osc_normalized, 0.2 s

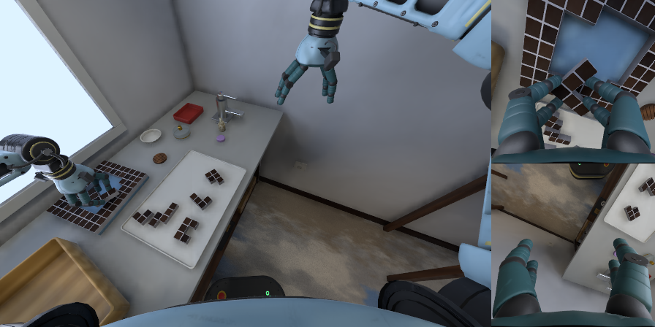R 539 -181 1135, 0 0 -100, 0 100 0, 112, tips 19 -66 131, 19 66 131, -19 66 131, -19 -66 131. L 417 465 872, 1 -1 -100, 100 -3 1, 31, tips 18 24 130, 19 -23 130, -19 -23 130, -19 23 130. Base. Camera 129 -3 1367, 62 -4 -78, -5 -100 0

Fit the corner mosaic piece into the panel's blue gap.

[0.000, 0.000, 0.000, 0.000, 0.000, 0.000, -1.00, 0.000, 0.000, 0.000, 0.000, 0.000, 0.000, 0.000, 0.000, 0.000, 0.000, 0.000, 0.000, -0.030, 0.106, -0.057, -0.005, -0.003, 0.332, 0.70, 0.000, 0.000, 0.000, 0.000, 0.000, 0.000, 0.000, 0.000, 0.000, 0.000, 0.000, 0.000, 0.000, 0.000, 0.000]
